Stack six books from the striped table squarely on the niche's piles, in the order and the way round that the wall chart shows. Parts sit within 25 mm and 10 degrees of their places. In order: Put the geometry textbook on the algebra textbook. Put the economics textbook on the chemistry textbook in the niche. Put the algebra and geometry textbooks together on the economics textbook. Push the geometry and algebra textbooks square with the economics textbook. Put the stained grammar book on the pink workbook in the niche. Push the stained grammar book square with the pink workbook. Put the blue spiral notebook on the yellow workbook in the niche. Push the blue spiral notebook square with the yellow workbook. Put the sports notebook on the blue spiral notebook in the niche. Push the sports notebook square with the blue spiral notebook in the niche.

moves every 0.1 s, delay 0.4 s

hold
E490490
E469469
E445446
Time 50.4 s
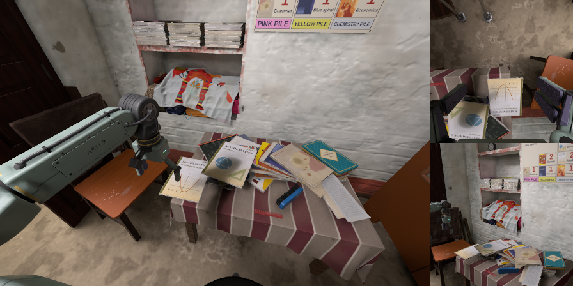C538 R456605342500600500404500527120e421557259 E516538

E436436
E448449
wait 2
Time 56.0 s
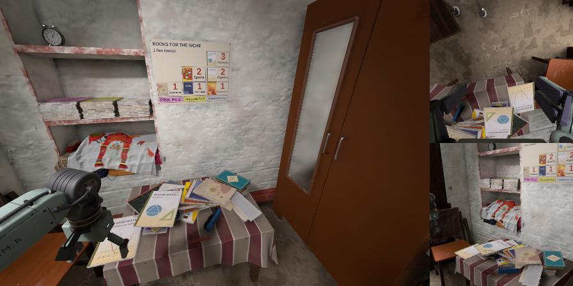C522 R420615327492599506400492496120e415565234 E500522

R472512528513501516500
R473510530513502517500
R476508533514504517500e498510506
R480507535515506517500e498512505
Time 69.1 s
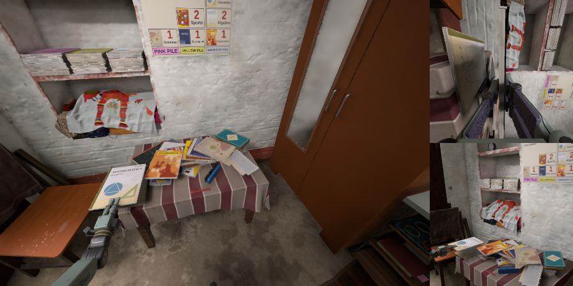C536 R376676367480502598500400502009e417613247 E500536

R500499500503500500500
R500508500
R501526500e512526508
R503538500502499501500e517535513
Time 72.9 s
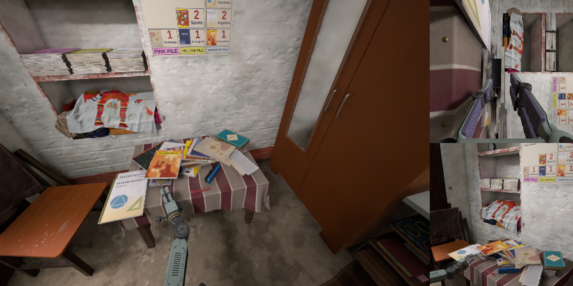C536 R435685391448500585499400500034e470666248 E500536

R522497519500496500500e492492530
R512498509
R502499502
hold
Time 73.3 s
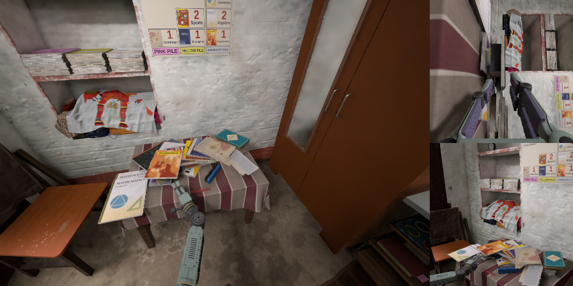C536 R448685401442500581500400500034e478667261 E500536

hold
R495500506
R488500516
R483499523
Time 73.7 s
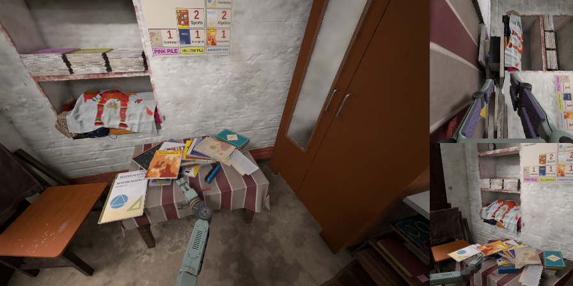C536 R452684405440500580500400500034e476665269 E500536

R483499525
R482499524
R483499524
R485499520
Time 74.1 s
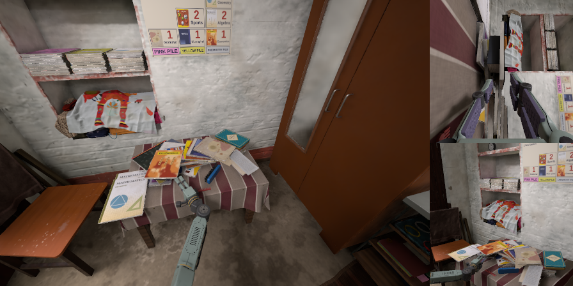C536 R449684409440500580500400500034e473663272 E500536

R491500513
R495501506
hold
R500500500
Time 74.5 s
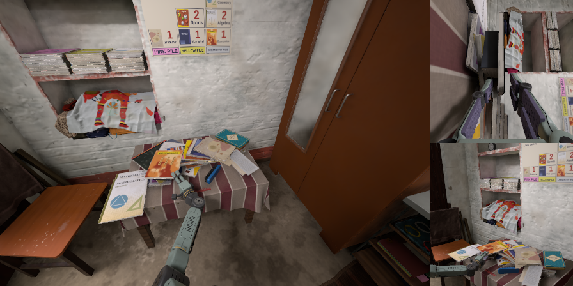C536 R441683420440500580500400500034e468657284 E500536

R501500500500500500466
hold
R500500500
hold
hold
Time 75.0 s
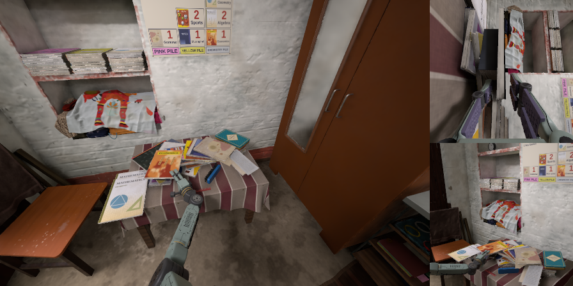C536 R439684422440500580500400500034e467654288 E500536

hold
hold
hold
hold
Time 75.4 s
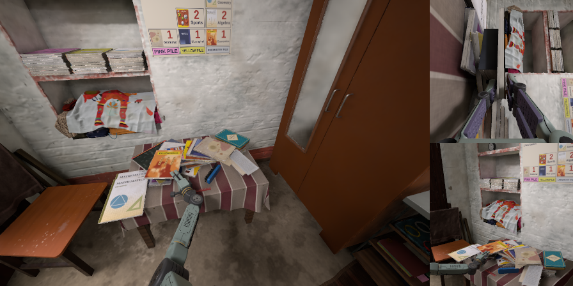C536 R439684422440500580500400500015e467654288 E500536

hold
R500488500
R500474500
R500460500
R499449498e491499492
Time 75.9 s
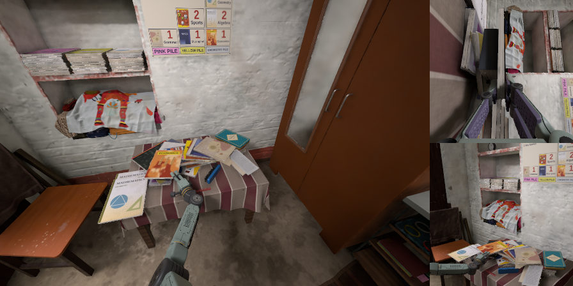C536 R439684422440500580500400500012e467654288 E500536

R500446493503499502500e491500491
R500445488503498502500
R501447481503497502500
R501449476503496503500
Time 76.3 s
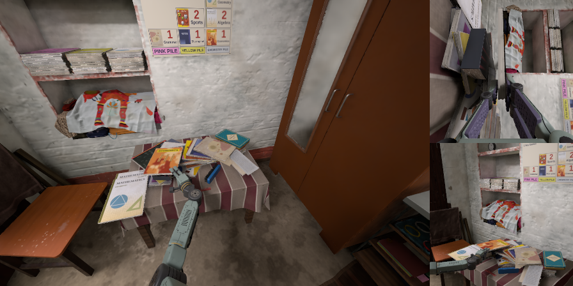C536 R440672422440503580498400503012e466655285 E500536

R502449473502496502500e499505487
R502448472502496502500e497503490
R502448473503496502500e498502492
R502449473503496503500e498500496
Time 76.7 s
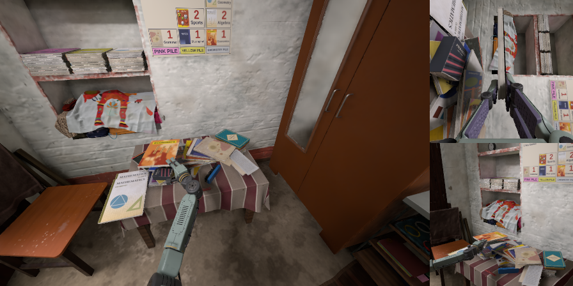C536 R440651416437503578498400502012e463656280 E500536

R502449474503496503500e496498499
R501449474503496502500e493496502
R501447475503496502500e491493506
R501447476503496502500e489490510
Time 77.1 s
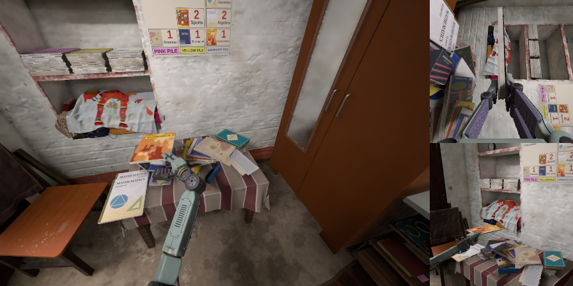C536 R441629404433504574498400503012e463658276 E500536

R501448477503496503500e488487513
R500446477503496503500e486483516
R501446479503499502500e484481515
R501445481503502502500e482479513
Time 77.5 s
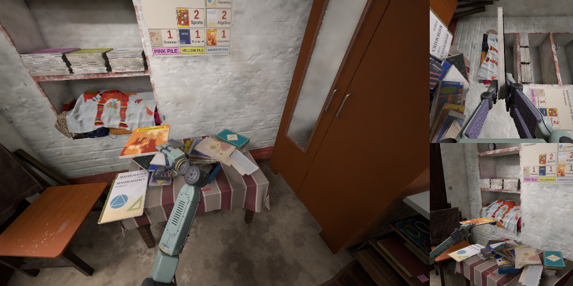C536 R442609393429503570498400503012e460655278 E500536

R500446482502504502500e482478512
R499446482502504502500e481475513
R500445483503504503500e481470515
R500446484503503503500e482468515
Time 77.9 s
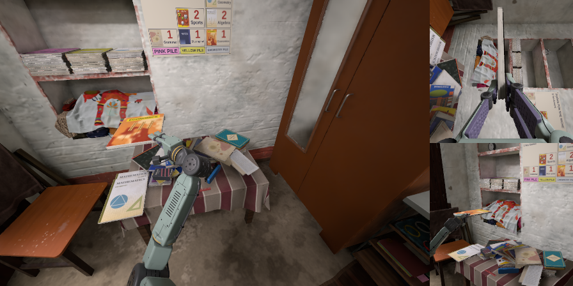C536 R443587383427503568498400502012e453648285 E500536

R499445484503503502500e483465516
R500444485503504502500e485462516
R500443485503504502500e486460515
R499446485502503502500e488460513
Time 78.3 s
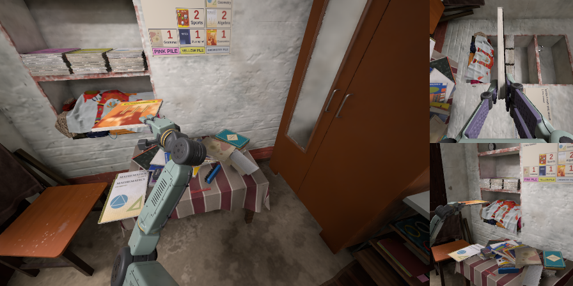C536 R443564376432503573498400502012e445636292 E500536

R499446485502503502500e490459511
R499447486503503502500e492461509
R500466491503502502500
R500488497
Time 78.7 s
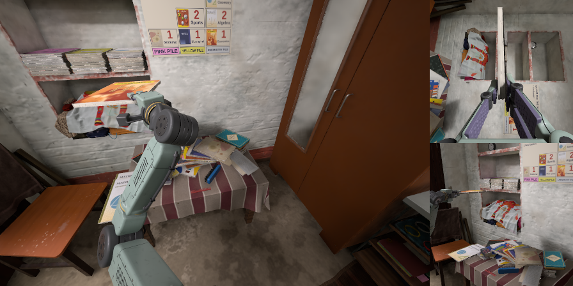C536 R443541369437503577498400502012e438618300 E500536

hold
hold
B501500500
B505502501
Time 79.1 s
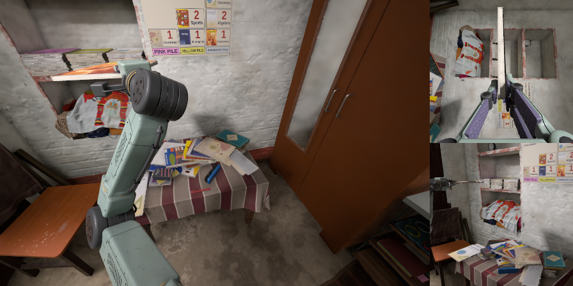C536 R442524365440503580498400502012e435601305 E500536

B513504503
B523507505
B532509506
B540512507
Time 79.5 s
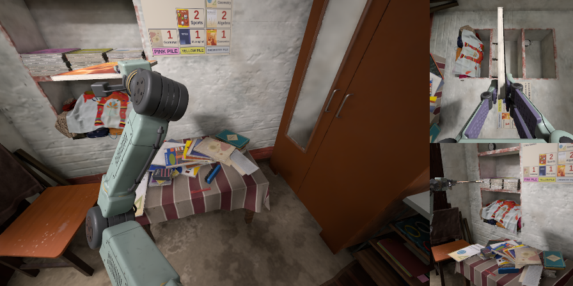C536 R442525365440502580499400502012e435601305 E500536

R500499501503500502500 B547514509
B554517511
R499500500 B559518512
B562519512
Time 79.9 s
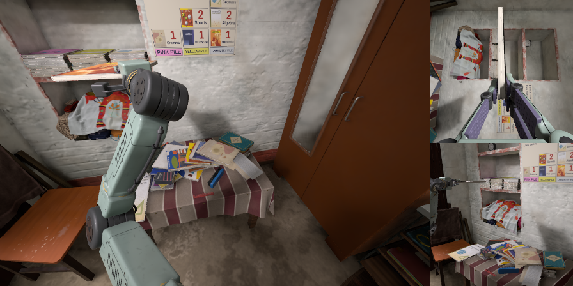C536 R442525365440502580499400502012e436601303 E500536

R500499499502500502500 B565520513
B567520513
B566520513
B565520513
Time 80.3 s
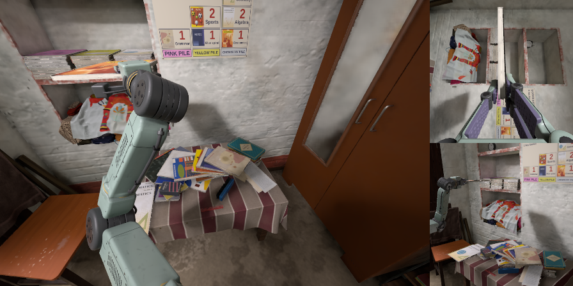C536 R442525365440501580499400501012e437602302 E500536

B562520513
B559518512
B554516511
B548514510
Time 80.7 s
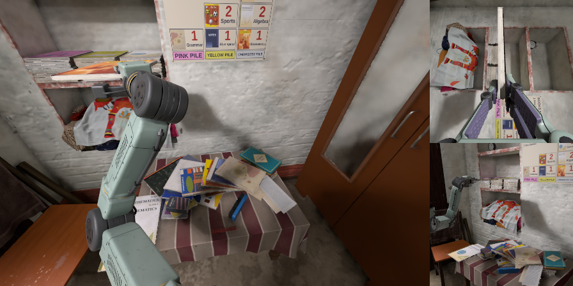C536 R442525365440501580500400501012e436602301 E500536

B542513508
B533510506
B524507505
B515504503
